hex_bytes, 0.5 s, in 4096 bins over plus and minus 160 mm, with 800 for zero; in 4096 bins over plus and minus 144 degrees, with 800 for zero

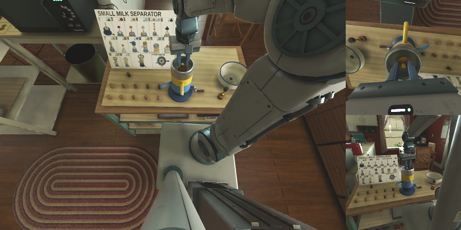R 44 429 413, 1 100 0, -99 1 -16, 24. Base. Head 3 69. Camera 678, 0 93 36, 100 0 0

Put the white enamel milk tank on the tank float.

7D44F0663800800800C90800800800800800
